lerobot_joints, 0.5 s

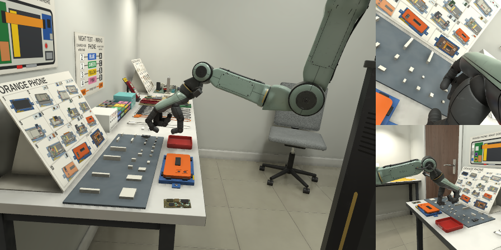R joints -37 3 101 11 -68 -18, 451 352 73, -1 0 -100, 58 81 0, 25, tips 22 26 129, 22 88 130, 8 52 90, -13 48 80. Torso joints 700. Base. Camera -387 771 376, 82 -50 -27, -50 -86 8
{"j1.pos": -37.3, "j2.pos": 2.7, "j3.pos": 100.8, "j4.pos": 11.0, "j5.pos": -68.3, "j6.pos": -17.7, "grip.pos": 22, "thumb_x.pos": 22.0, "thumb_y.pos": 25.5, "thumb_z.pos": 129.0, "index_x.pos": 22.1, "index_y.pos": 88.0, "index_z.pos": 130.4, "middle_x.pos": 8.3, "middle_y.pos": 52.0, "middle_z.pos": 89.7, "ring_x.pos": -13.5, "ring_y.pos": 48.3, "ring_z.pos": 79.6, "t1.pos": 700.1, "forward.pos": 0.0, "left.pos": 0.0, "turn_left.pos": 0.0}

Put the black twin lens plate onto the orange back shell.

{"j1.pos": -32.6, "j2.pos": 10.5, "j3.pos": 90.6, "j4.pos": 14.0, "j5.pos": -66.8, "j6.pos": -23.2, "grip.pos": 14, "thumb_x.pos": 22.8, "thumb_y.pos": 34.5, "thumb_z.pos": 126.7, "index_x.pos": 23.9, "index_y.pos": 78.3, "index_z.pos": 127.7, "middle_x.pos": 7.8, "middle_y.pos": 52.5, "middle_z.pos": 87.4, "ring_x.pos": -13.5, "ring_y.pos": 48.3, "ring_z.pos": 77.2, "t1.pos": 700.1, "forward.pos": 0.0, "left.pos": 0.0, "turn_left.pos": 0.0}
